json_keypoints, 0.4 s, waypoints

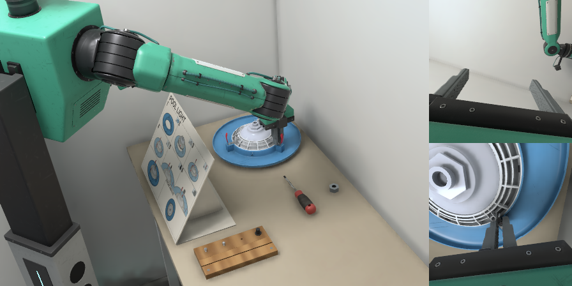R 606 -406 47, 0 0 -100, 80 -60 0, 8. L 412 -59 407, 57 -78 27, 14 -23 -96, 110. Base. Camera -864 -1083 1202, 69 44 -58, 47 -88 -10
{"right": {"points": [606.4, -405.5, 166.6, 594.8, -397.1, 46.6, 617.5, -414.3, 46.6]}, "left": {"points": [343.7, 33.9, 375.0, 421.4, -74.0, 344.2, 403.1, -44.6, 469.5]}, "base": [0.0, 0.0, 0.000]}

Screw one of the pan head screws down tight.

{"right": {"points": [604.1, -404.3, 166.8, 587.4, -405.1, 46.9, 620.2, -403.9, 46.8]}, "left": {"points": [343.7, 34.0, 375.1, 421.3, -73.9, 344.2, 403.1, -44.6, 469.5]}}
